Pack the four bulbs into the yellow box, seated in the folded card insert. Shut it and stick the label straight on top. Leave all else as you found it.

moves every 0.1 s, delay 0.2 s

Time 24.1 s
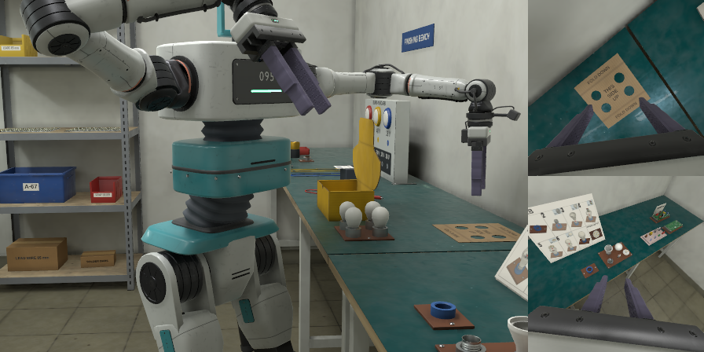C508 R524506474549579463439500421040e425472470 L649569628502600499457500410107e589493677

L501537501
L500526500
L500515499
L500506499
hold
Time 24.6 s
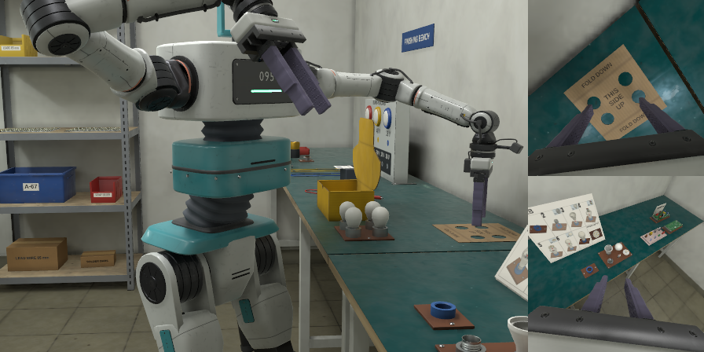C508 R524506474549579463439500421040e425472470 L650588629500600500457500410107e593495671

L500500500
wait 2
L501504500
L502509499
L503513498
L502514499
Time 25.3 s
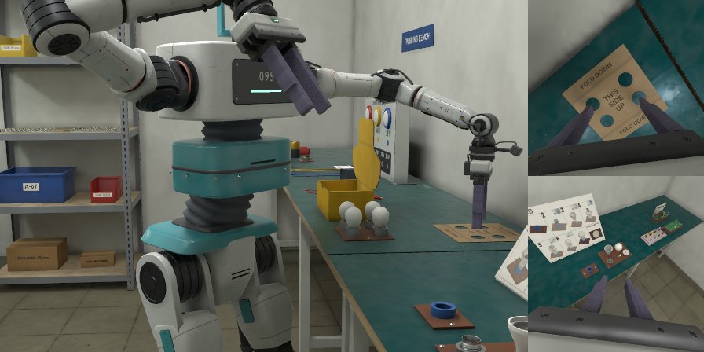C508 R524506474549579463439500421040e425471470 L650589629500600500457500410107e593496671

L502512500
L500508500
L500504500
L500504500500500500481
hold
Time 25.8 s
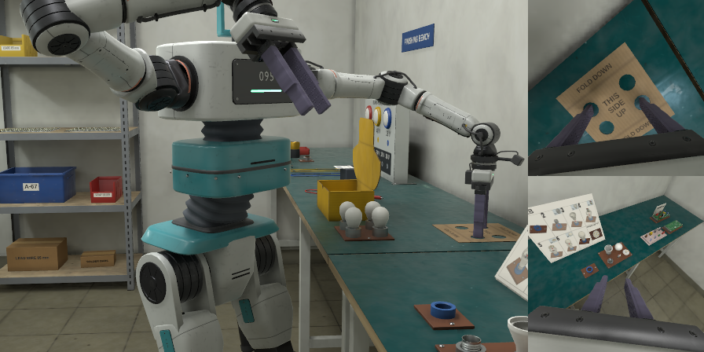C508 R524506474549579463439500420040e425471470 L651595629500600500457500410107e595497668

hold
hold
hold
hold
hold
hold
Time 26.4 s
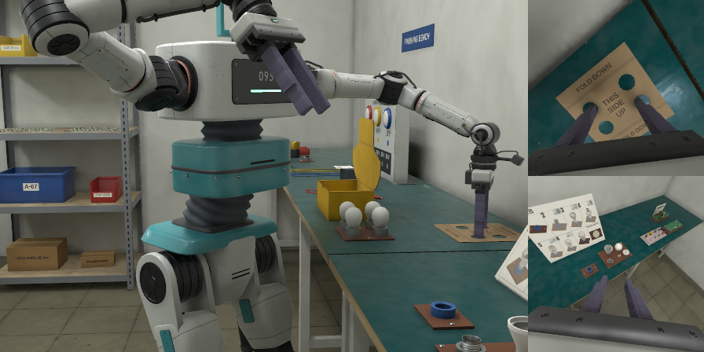C508 R524506474549579463439500421040e425472470 L651595629500600500457500410091e595497668

L500500499500500500496
L500494500
L501482500
L501469500
L500458500
L499452500
L496450497500500499500
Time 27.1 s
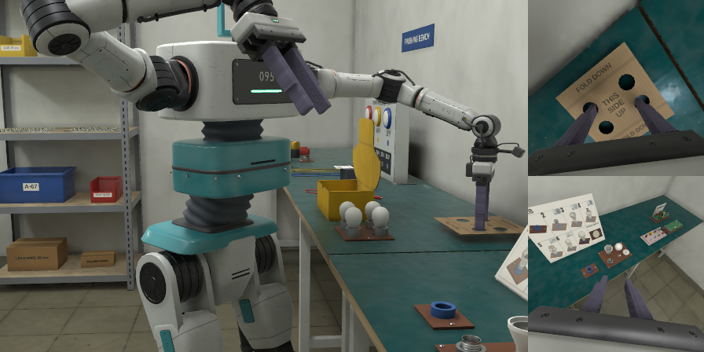C508 R524506474549579463439500421040e425472470 L651588629500600500457500410091e594496670

L492451492499500498500
L486453487498500496500
L480456482497500495500
L477458479497500494500
L476458479497500494500
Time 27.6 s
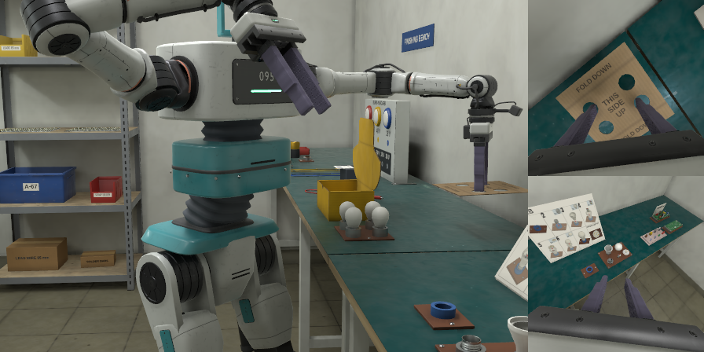C508 R524506474549579463439500421040e425471470 L648561625505600498457500410091e589492677

L476458479497500494500
L477458478496500494500
L477461474495502494500
L477465470494505494500
L477471464492509495500
